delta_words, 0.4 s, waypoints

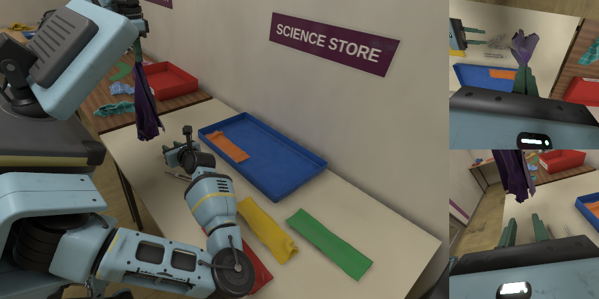R -177 539 701, -56 30 77, 81 0 59, 32. L -281 284 855, 0 100 0, -52 0 86, 2. Base. Camera 714, 1 62 79, 100 -2 0

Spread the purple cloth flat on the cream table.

L right 0 close 2 B500500500
